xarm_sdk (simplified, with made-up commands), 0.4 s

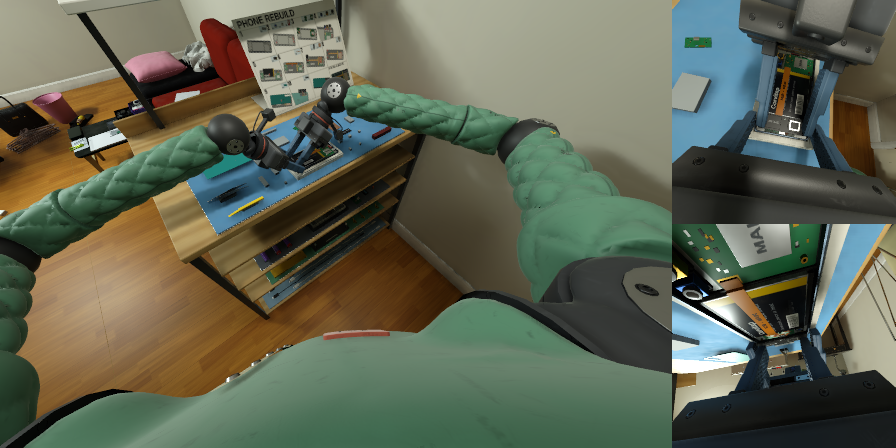R 688 -27 50, -32 70 -64, -91 -41 0, 45. L 684 -19 39, 28 -62 -73, -91 -41 0, 75. Base. Camera 130 -18 506, 54 -13 -83, -24 -97 0
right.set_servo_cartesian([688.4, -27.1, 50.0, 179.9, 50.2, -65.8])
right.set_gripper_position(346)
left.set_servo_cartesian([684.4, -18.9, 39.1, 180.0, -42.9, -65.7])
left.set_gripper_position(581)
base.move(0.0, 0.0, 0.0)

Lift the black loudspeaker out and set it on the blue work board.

right.set_servo_cartesian([688.4, -26.7, 49.5, 179.9, 50.2, -65.9])
right.set_gripper_position(322)
left.set_servo_cartesian([684.5, -18.5, 31.9, 180.2, -42.1, -65.9])
left.set_gripper_position(539)
